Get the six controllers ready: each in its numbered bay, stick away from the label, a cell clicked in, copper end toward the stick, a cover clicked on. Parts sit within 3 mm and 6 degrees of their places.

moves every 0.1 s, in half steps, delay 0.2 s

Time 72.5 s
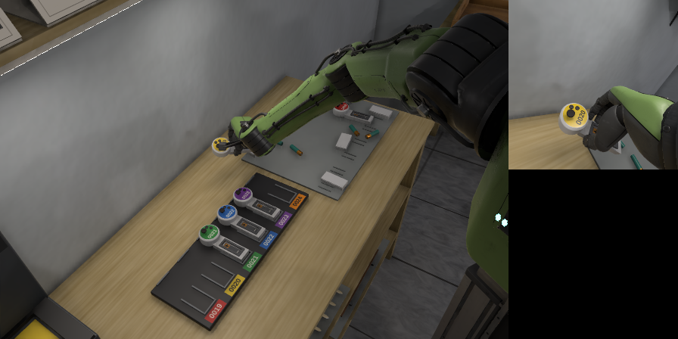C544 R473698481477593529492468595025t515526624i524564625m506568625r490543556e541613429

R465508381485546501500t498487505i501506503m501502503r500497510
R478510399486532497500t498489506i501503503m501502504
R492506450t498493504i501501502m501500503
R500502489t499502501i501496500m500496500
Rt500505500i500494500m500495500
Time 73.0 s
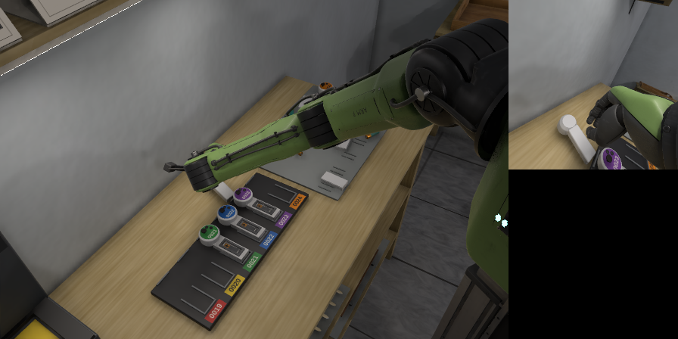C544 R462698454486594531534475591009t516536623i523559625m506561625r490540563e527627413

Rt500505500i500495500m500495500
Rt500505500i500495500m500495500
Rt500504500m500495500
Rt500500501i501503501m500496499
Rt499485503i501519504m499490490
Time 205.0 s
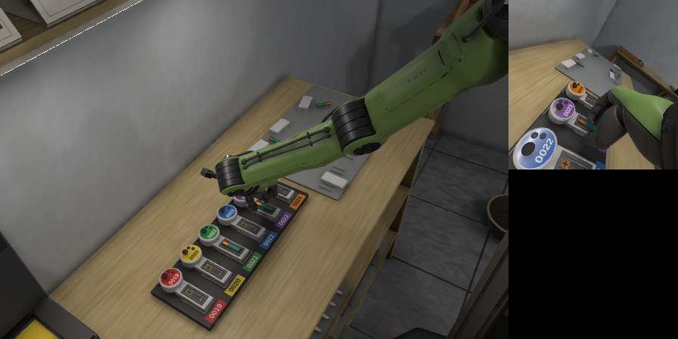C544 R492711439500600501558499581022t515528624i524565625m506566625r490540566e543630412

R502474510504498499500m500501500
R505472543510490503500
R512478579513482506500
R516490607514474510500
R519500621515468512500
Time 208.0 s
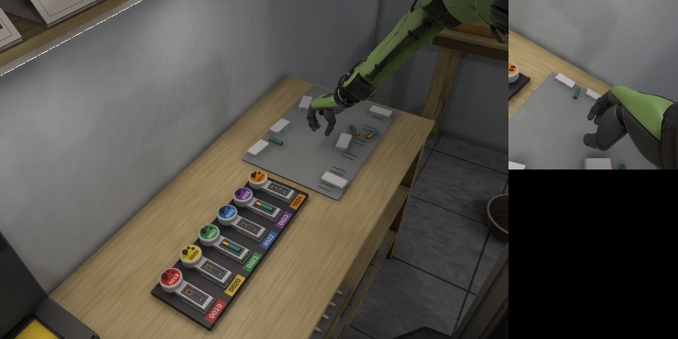C544 R542703504501600500433500574026t515526624i524567625m506567625r490540566e595595468

B491501442
B492500453
B495500468
R497500497 B498500486
R495500498
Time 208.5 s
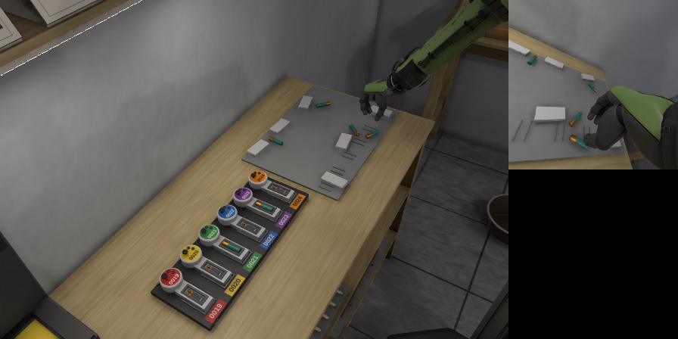C544 R578703518500600500449500586026t515526624i524567625m506567625r490540566e625595473

hold
R497498499
hold
hold
hold
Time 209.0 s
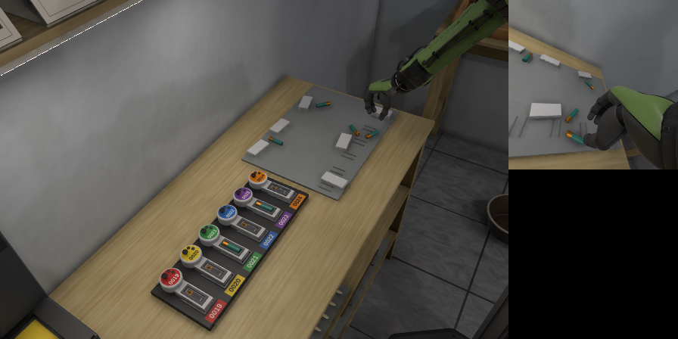C544 R582703519500600500451500587026t515526624i524567625m506567625r490540566e628595473

hold
R498510501
R498524501503500501500
R498546501503500503500
R496562501503500503500
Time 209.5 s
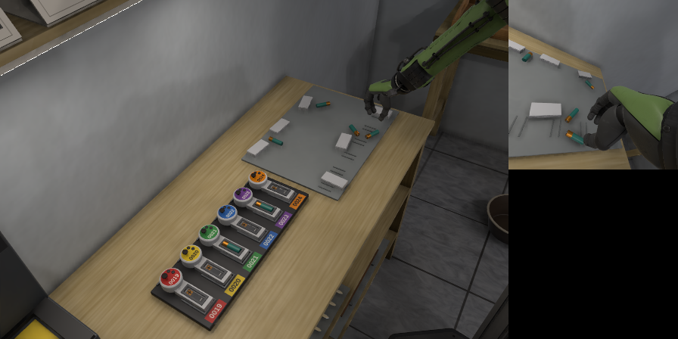C544 R582705519500600500451500587026t515526624i524567625m506567625r490540566e629596472

R496566499
R494560500503500501500
R496542501
R498526501
R501514502
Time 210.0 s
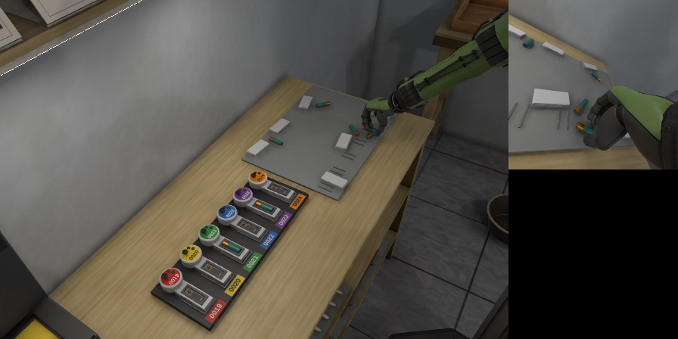C544 R581720519498600503451497587026t515526624i524567625m506567625r490540566e625616461

R500506500
hold
R502504499m500501501
hold
Rm500502501
Rt500505500i500496500m500498501
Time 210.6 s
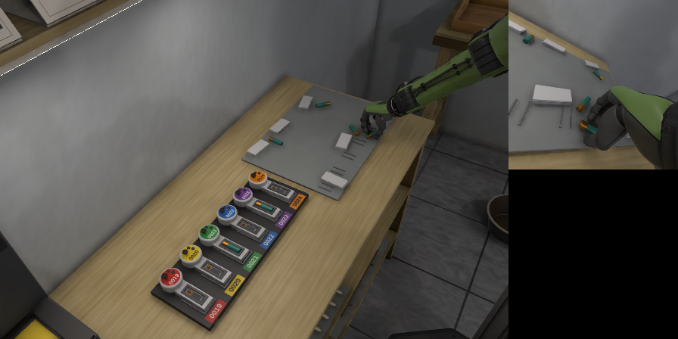C544 R581723520498600503451496587026t515526624i524567625m506566624r490540566e621620458

Rm500497501
Rt500506500i500495500
Rt500505500i500495500m500496500
Rt500505500i500495500m500496500
Rt500505500i500495500m500496500
Rt500500499i500495500m500496501
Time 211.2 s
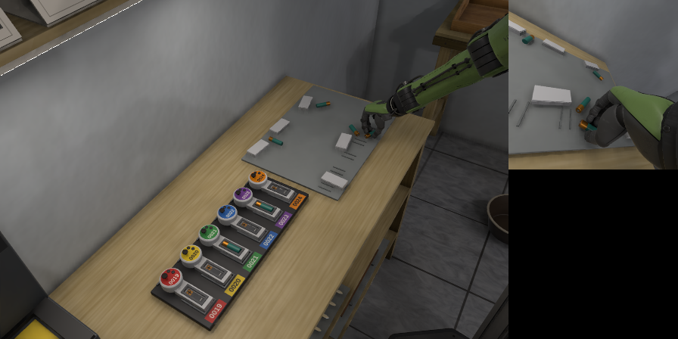C544 R581722520498600504451496587015t515532625i524561625m506564625r490540566e620620459

Ri499500500m500496501
Ri499500499m500496500
Rm500495500
Rt500499500i500499500m500501500
Rt501506499i500496499m500499499
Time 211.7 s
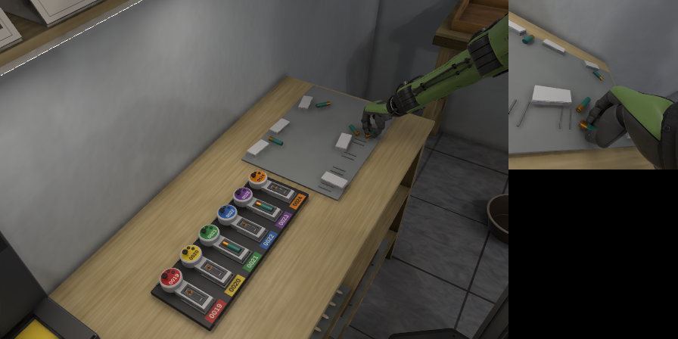C544 R581723520498600503451496587012t515532624i523559625m506558625r490540566e620620459

Rt501512497i499493498m500496498r500500497
R502502499t501515495i499492497m500493497
R500500500r500500497
R499494503i499492497r500500497
R499482504t501513496m499493497
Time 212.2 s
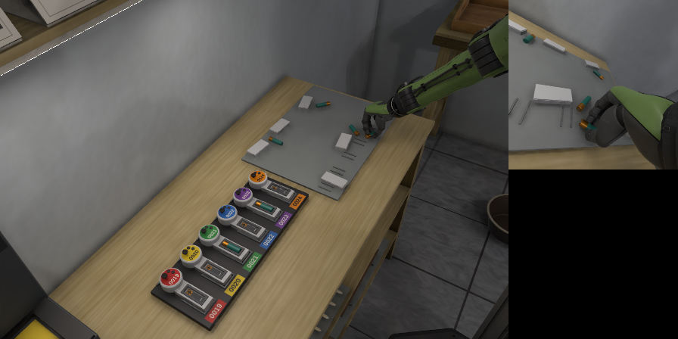C544 R581723520498600503451496587009t515534624i524558625m507558625r490540563e621620458

R499460504t501509498i499495498m499495498r500500497
R499442503r500501497
R493424505500504500500t501510497
R484418504501512502500t502512496i498494498r500501498
R465442509507528508500t502514495i498493498m500494497r500501498
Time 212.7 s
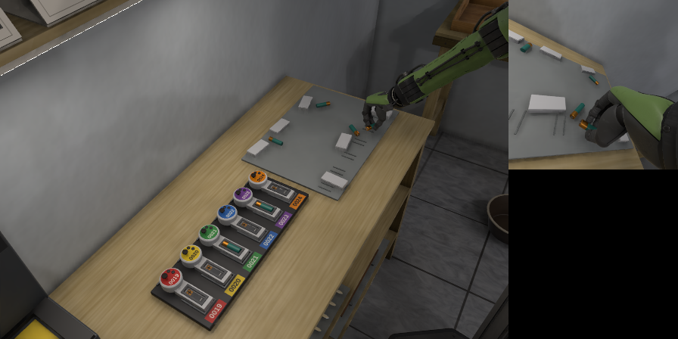C544 R581715521498600503451497587009t515534624i524558625m506558625r490541559e626612464

R446476515514544514500m500493497
R439494514514552516500i499492497r500501499
R441498507512554517500
R445498495510554516500
R444500482507554512500
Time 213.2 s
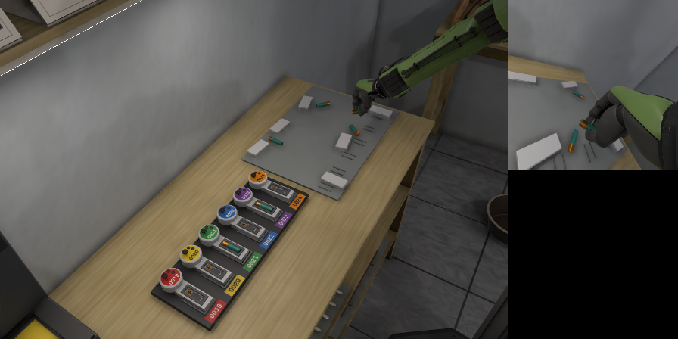C544 R569703524491599514485485598009t515534624i524558625m507558625r490542556e624605469

R446502469502556510500
R445502454499556509500t501511497i499494498m499495498
R444502433496556508500t501510497
R444502416491556505500t501509497i499495498m499496498
R445504403487550500500t501511497i498494498m500495498
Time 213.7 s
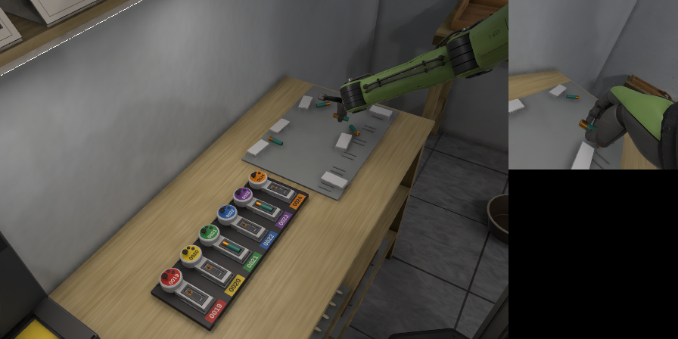C544 R554704516490597522538483591009t515534624i524558625m506558625r490543556e609621459

R446504394484544497500t502513496i498493498
R449502391483538495500t502514496m500494498
R454498391483532494500i499492497m499493497
R461496406485524493500i499491497
R467494422487518494500
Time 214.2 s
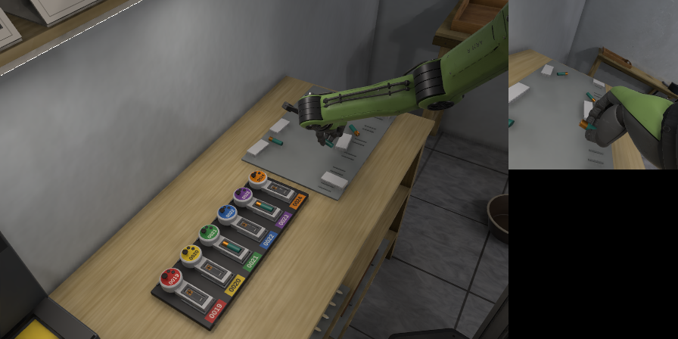C544 R541704491497599514570492571009t515534624i523558625m507558625r490543556e589630445

R478494446492512496500
R486496467495506498500t501510497i499494498m500496498r500501499
R493498486
hold
hold
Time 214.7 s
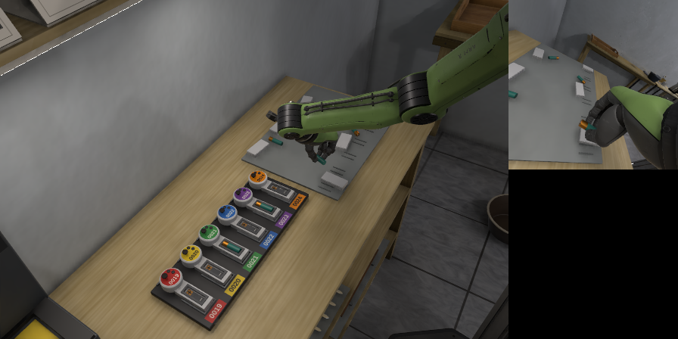C544 R533703472503600504580495560009t515534624i524557625m506558625r490543556e579632437

B500500501
B503500509
B507500525
R497500497 B512500542
B515501555
B518501564
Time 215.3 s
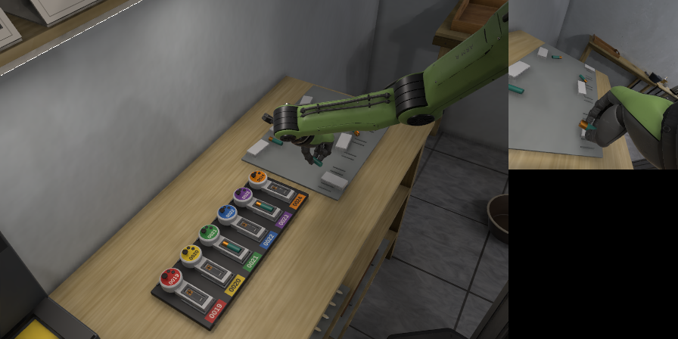C544 R529703469503600504578496562009t515534624i524557625m506558625r490544555e575632435

B519501567
B518501565
B516501559
B514501548
B510500532
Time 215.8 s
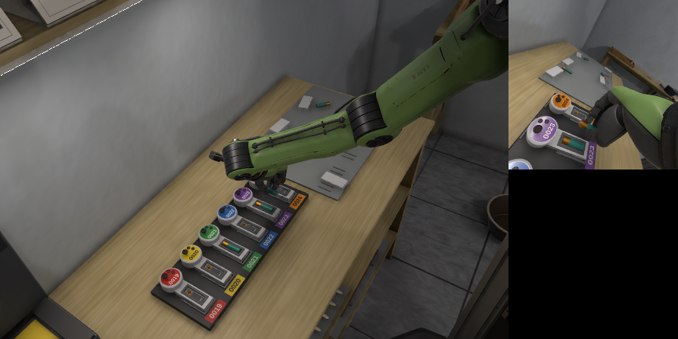C544 R496703441502600504562495578009t515534624i524557625m506558625r490544555e549632419

B505500515
R503500503
hold
hold
hold
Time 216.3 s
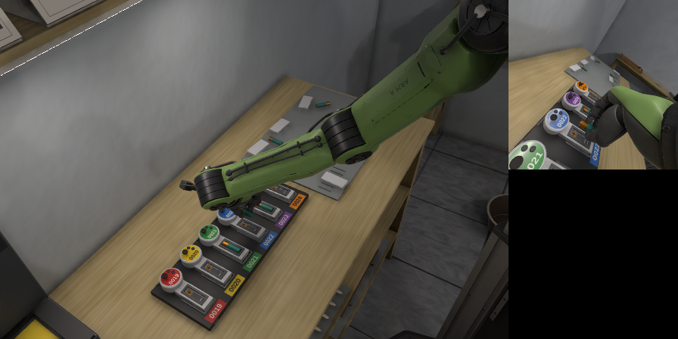C544 R483703426502600505553495585009t515534624i524557625m506558625r490544555e539632409

hold
R502514499500502500500
R507530502498504501500
R506546500496504501500
R502554499495506504500
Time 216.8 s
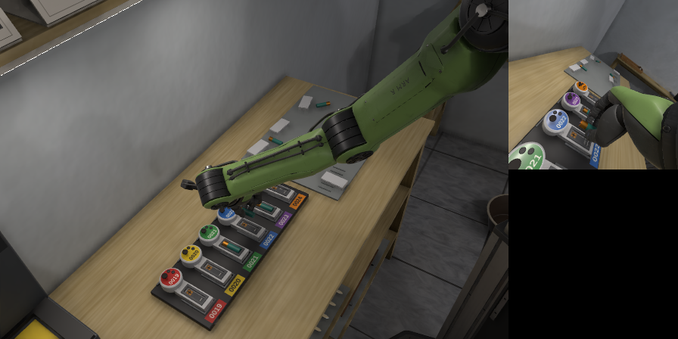C544 R484703427502600505553495584009t515534624i524557625m506558625r490544555e539632409

R500542500t502511497m500495498
R499526498496502501500t503512496i498493497m500494497
R500512500498502501500t502511497i498493498m499495498
R500506500t502510497i498494498
hold
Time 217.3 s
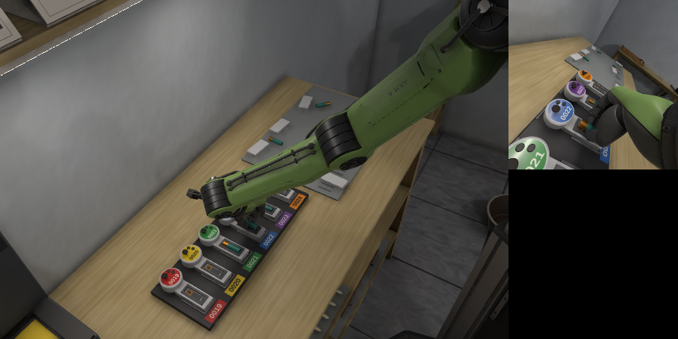C544 R485715427500600501557499582009t515534624i524557625m507558625r490544555e535632404

hold
Rt501508498i499495499m500497499
Rt500503499i500498499m500499499
Rt500499500i500501500m500501500
Rt500498500i500502500m500502500
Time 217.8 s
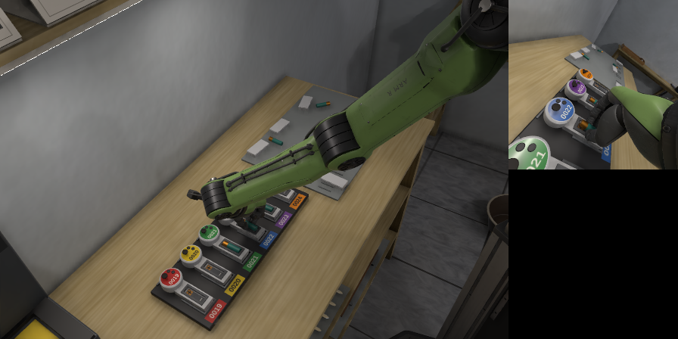C544 R485716427500600501558500582009t515534624i523558626m506558625r490544555e534631404

Rt500497500i500504500m500503500
Rm500503500
Ri500502500
Rt500501500
Rm500501500
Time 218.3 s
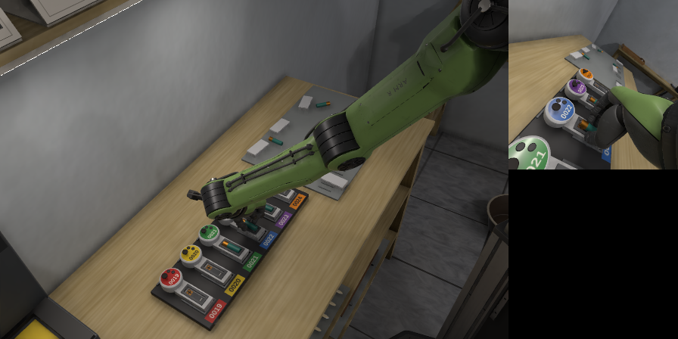C544 R485716427500600500558500582017t515530624i523562626m506561625r490544555e534631404

Rm500501500
R500498500
R499488496
R495478493502500499500i500501500r500498503
R491482488t500499500m500501500r500497506
R488492483498502501500r500498508
R491504486
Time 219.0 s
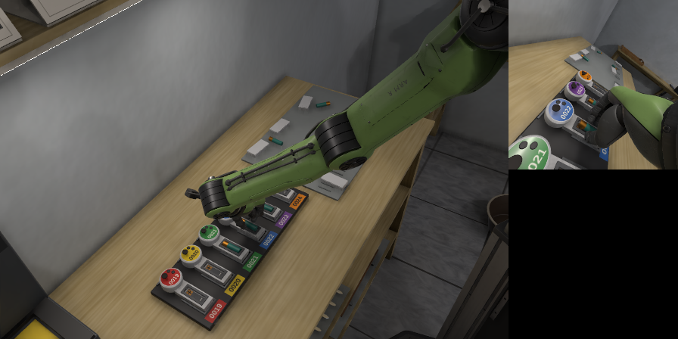C544 R484714426500600501558499582016t515531624i523562626m506562625r490543556e535632404

R498510494498500501500r500500505
R502512499
R506516500498500501500i501500500
R508518499m501500501
R506516498
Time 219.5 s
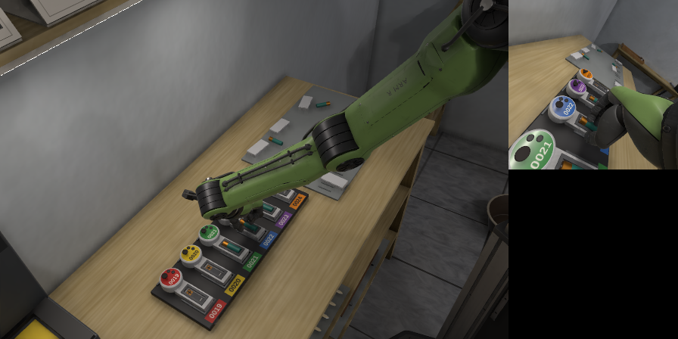C544 R483714424499600500558501581018t515530624i523563626m506563624r490541566e533631403

R503512497m500500501
R501506496m500500502
R496496495
R490484495500500500500i499500499
R490476497502500499500i499499499m499498500
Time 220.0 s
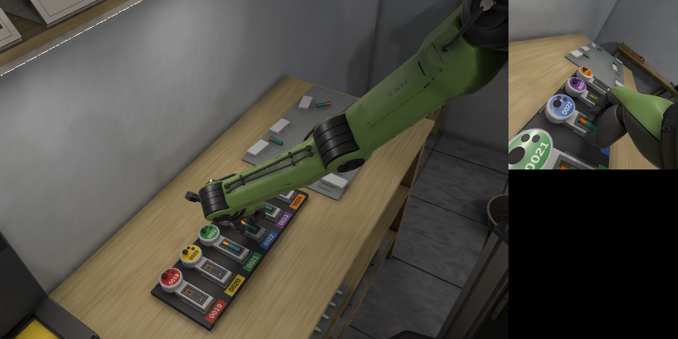C544 R484716424500600499558501581019t515530624i524564626m507565626r490541566e533631403

R495476498m499498499
R500484500502500499500
Rm500500499
hold
hold
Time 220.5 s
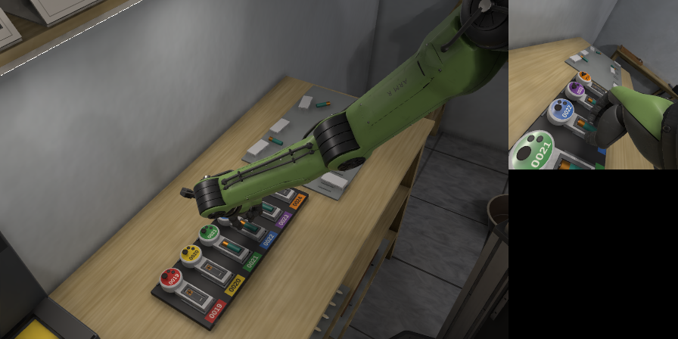C544 R482711423500600501558499581018t515530624i523563625m506563626r490541566e534631404

R500486500502500499500t500496500i500504500m500504500
R497468503504500499500
R483444523506498498500
R469426543507496495500
R457420563505494496500
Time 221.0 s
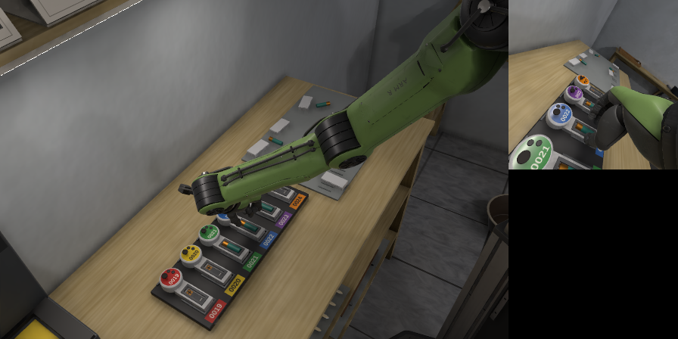C544 R482706424501600503558497581025t515527624i523567625m506567625r490541566e535631405

R453424575505494496500
R455422580503496497500
R462422578502496495500
R472428568
R479440554501498497500
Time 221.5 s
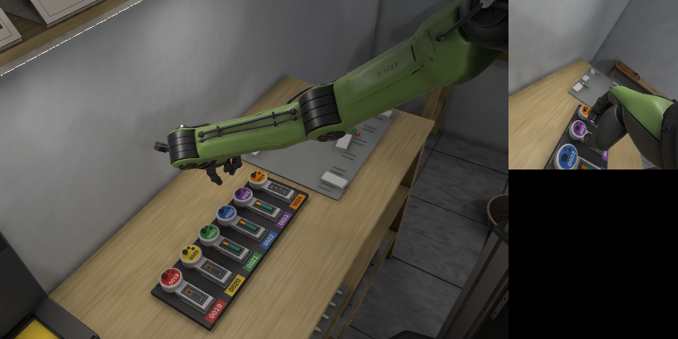C544 R470685443504600507554492584026t515527624i523567625m506567625r490541566e527622414

R488458538
R496474523502500499500
R500488511
hold
hold
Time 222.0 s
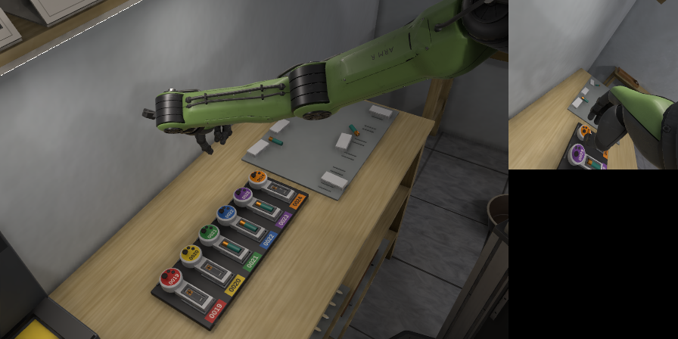C544 R466673455506599508553490584026t515527624i523567625m506567625r490541566e522614420

hold
R499500498 B500500494
B500500483
B500500469
R501500504 B500500458
B500500447
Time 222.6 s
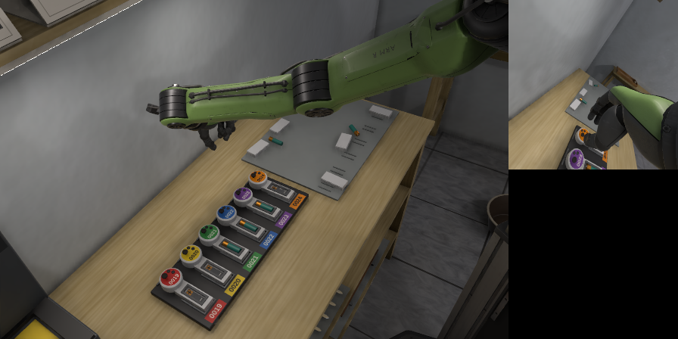C544 R469673459507599508556490582026t515527624i523567625m506567625r490541566e523614422

R501500504 B500500439
B500500432
R502500499 B500500427
R502500499 B500500424
B500500423
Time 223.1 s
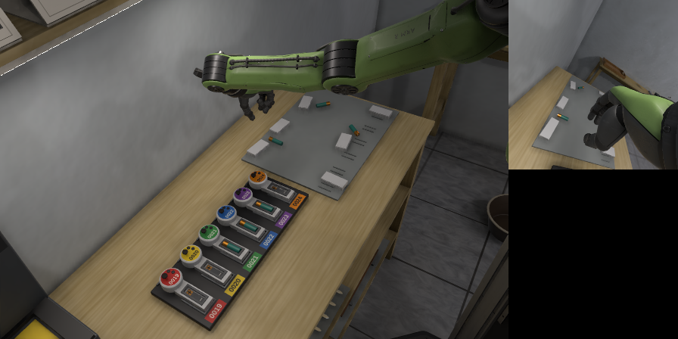C544 R496673489508599507572489568026t515527624i523567625m506567625r490541566e539613439

B500500424
B500500427
B500500433
B500500440
B500500449
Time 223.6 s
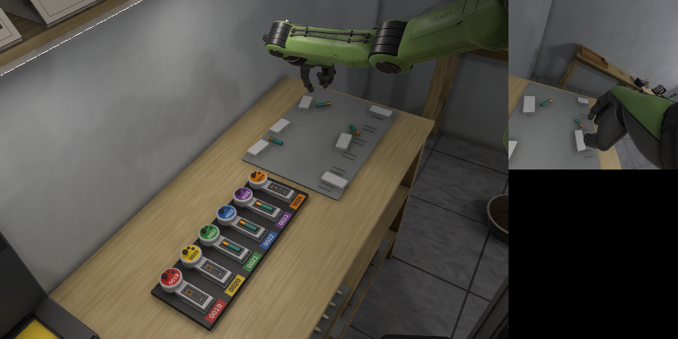C544 R539673516510599504589490545026t515527624i523567625m506567625r490541566e566613456

B500500460
R497498497 B500500471
B500500484
R497498497
hold
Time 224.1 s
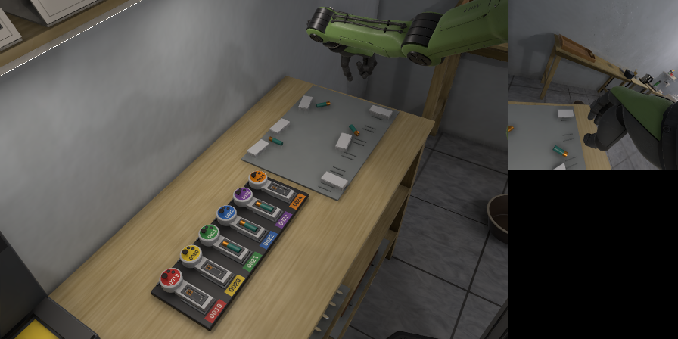C544 R564673525510599502594490531026t515527624i523567625m506567625r490541566e585613463

R499500498
hold
hold
hold
R500506500
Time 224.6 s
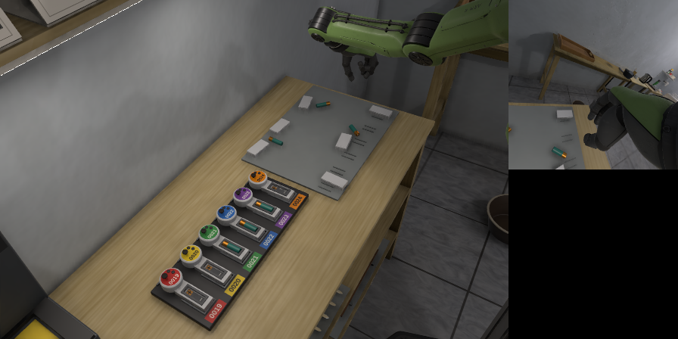C544 R566673526510599502595490530026t515527624i523567625m506567625r490541566e586614463

R500516500e500518500
R499530498e500534500
R500544500e500542500
R498552501e497544499
R498552501e497546499
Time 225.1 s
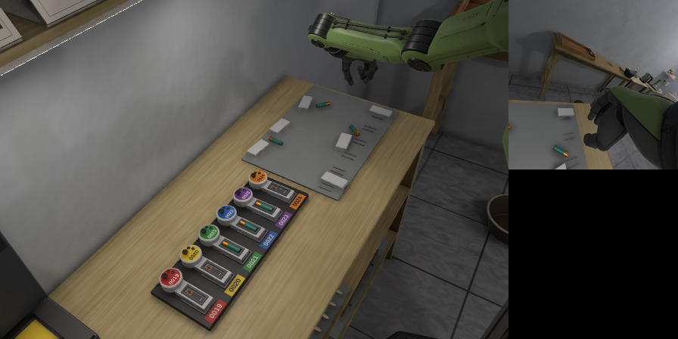C544 R566678525510599502595490530026t515527624i523567625m506567625r490541566e586617463

R498546501e500544500
R500544500e500544500
R500544500e500544500
R500544500e500544500
R498544501e500544500
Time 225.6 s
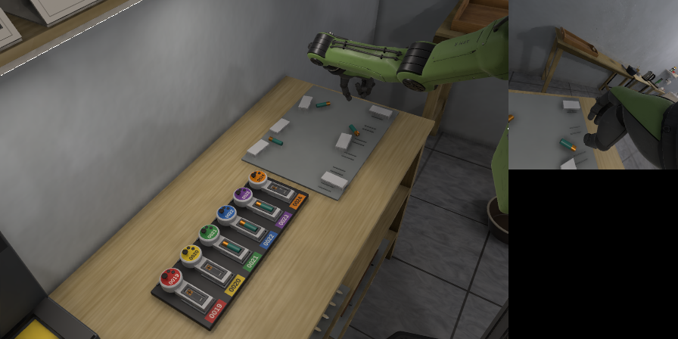C544 R566691525510600502595490531026t515527624i523567625m506567625r490541566e586630463

R500544500e500544500
R500542500e500544500
R500532500e503542501
R498518501e501526502
Re500508500
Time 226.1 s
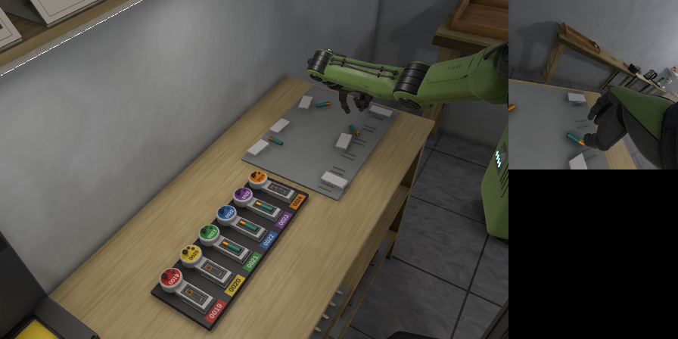C544 R566702525510599502595490530026t515527624i523567625m506567625r490541566e586642463

hold
hold
hold
hold
R504510499
R508522499500498500500
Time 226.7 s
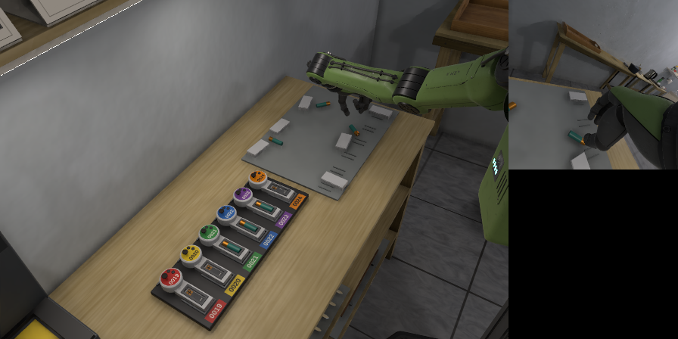C544 R565704526510599502595490530026t515527624i523567625m506567625r490541566e586645463

R510542498499496503500
R513558500499496503500
R511562500498494505500
R506556500498494507500
R502540499500496506500
